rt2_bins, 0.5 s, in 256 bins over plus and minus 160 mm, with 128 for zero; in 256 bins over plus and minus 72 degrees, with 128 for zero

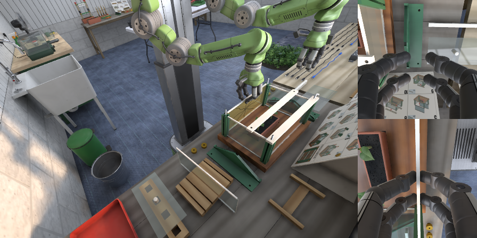R 415 -1 161, 0 0 -100, -100 0 0, 0, tips 18 -5 146, 18 8 146, -18 8 146, -18 -6 146. L 517 260 240, 0 0 -100, 1 100 0, 20, tips 18 18 147, 18 -17 147, -18 -17 146, -18 17 146. Base. Camera 753 -567 661, -64 36 -68, 61 78 -17

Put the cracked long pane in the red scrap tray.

0 128 128 173 128 128 128 255 128 128 128 128 128 128 128 128 128 128 128 128 128 128 128 128 128 128 215 128 128 128 128 128 128 128 128 128 128 128 128 128 128 128
